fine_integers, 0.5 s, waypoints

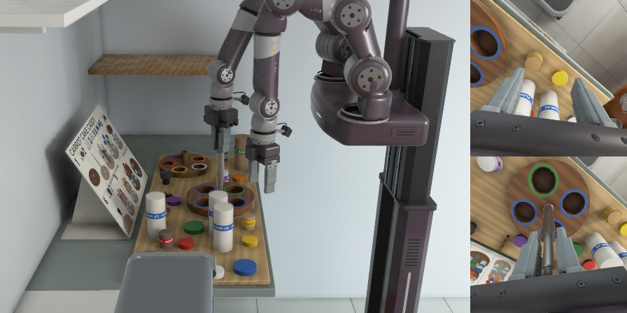R 423 -6 203, 0 0 -100, -71 70 0, 24. L 314 164 163, 0 0 -100, -48 88 -1, 68. Base. Camera 436 1548 798, -3 -93 -37, -100 3 1
42346,-578,20300,-12048,28944,42,2366,31375,16384,16251,-7792,30411,-79,6751,0,0,0

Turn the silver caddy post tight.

42390,-611,20326,-12005,28982,19,0,31392,16383,16250,-7792,30409,-75,6751,-7,-6,-1
